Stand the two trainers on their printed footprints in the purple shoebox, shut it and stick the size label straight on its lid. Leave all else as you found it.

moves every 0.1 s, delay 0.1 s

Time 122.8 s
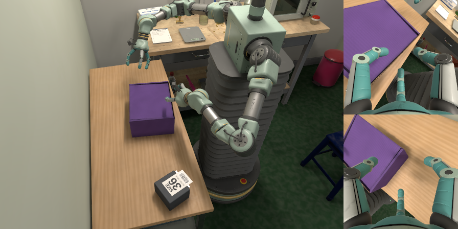C546 R447722565479581445473550582110t500438647i555532647m446532646e511672647 L500728502453555569522432570062t500541647i533481646m467481646e567699406

L515514436510475495500t500494499i496502499m504502499
L516515436511475495500t500499501i502499501m497498501
L517516437512475495500t500499500i499501500m501500500e557477487
L516516441512476496500t500499501i502499501m498499501e550481493
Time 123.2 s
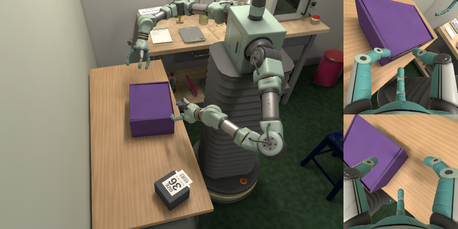C546 R447722565479581445473550582110t500438647i555532647m446532646e511672647 L506734476436550558494421562056t500538646i530483646m470482646e596690396

L516515448511478497500e546490499
L515514454511480498500t500499500e544500505
L515515454512480498500
L516516452514479498500
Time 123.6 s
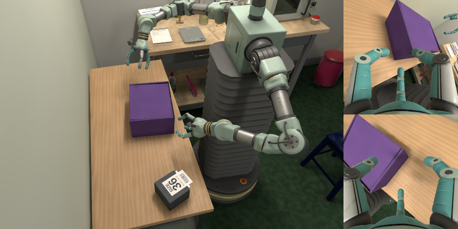C546 R447722565479581445473550582110t500438647i555532647m446532646e511672647 L510739460425546548479415549057t500537647i531482647m469482647e608687396

L517518447516477499500
L519520443517476500500
L520521439519475501500e538512519
L520522438519475501500e528508515
